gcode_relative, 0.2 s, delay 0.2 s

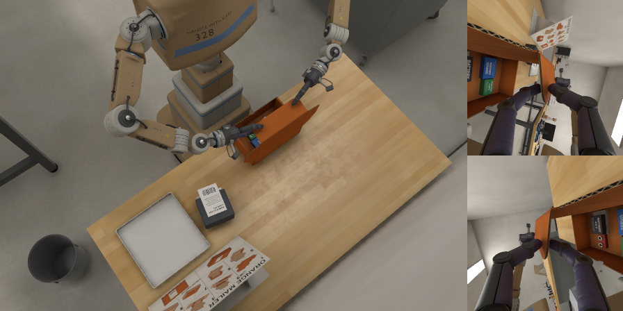R 454 -87 248, 25 94 -24, -23 -18 -96, 8, tips 0 -13 145, 0 12 146. L 455 82 249, 26 -94 -24, 23 -18 96, 8, tips 0 13 145, 0 -12 147. Base. Camera 864 -560 1613, -26 23 -94, 61 79 3

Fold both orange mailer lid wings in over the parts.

T1 G91 G1 X0.0 Y0.0 Z0.0 A0.0 B0.0 C0.0 S19.5
T1 M100 (thumb) 0.0 2.2 0.6
T2 G91 G1 X-0.6 Y0.0 Z-0.4 A0.0 B0.0 C0.0 S20.0
